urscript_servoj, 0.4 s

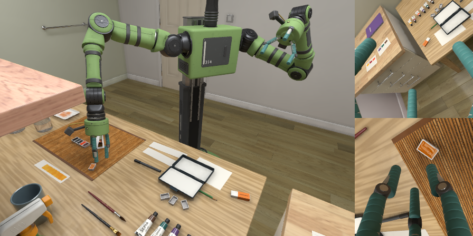R joints 12 111 -62 100 -79 22 48, 308 -601 808, 29 -13 -95, -78 -61 -16, 40. L joints 59 34 -15 131 -95 90 1, 424 61 1166, 41 -77 -49, -91 -36 -19, 102. Torso joints 687. Camera 964 -551 1322, -80 33 -51, 38 92 1
servoj([0.2109, 1.9379, -1.0868, 1.7526, -1.3837, 0.3919, 0.8427]) # right
rq_move(155) # right
servoj([1.0266, 0.5942, -0.2627, 2.2883, -1.6603, 1.5770, 0.0244]) # left
rq_move(0) # left
set_torso([0.687])

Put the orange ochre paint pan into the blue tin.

servoj([0.2776, 1.9215, -1.1811, 1.6641, -1.2492, 0.3627, 0.6873]) # right
